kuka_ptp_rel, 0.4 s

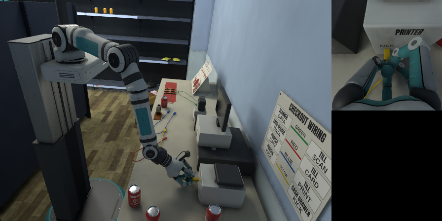R joints 29 89 76 -37 -40 155, 699 -243 36, 80 0 -60, -49 -59 -65, 19, tips 0 17 120, 19 -10 106, 8 9 137, 14 -18 87, -8 -2 134. Torso joints 981. Base. Camera 603 -949 760, -6 88 -46, 99 10 5

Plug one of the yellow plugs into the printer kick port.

PTP_REL {A1 0.03, A2 -0.06, A3 0.11, A4 0.00, A5 -0.07, A6 -0.04}
GRIP(27.6)
SET_middle({middle_x 14.9, middle_y 20.9, middle_z 9.1})
SET_little({little_x -19.9, little_y -7.4, little_z 7.5})
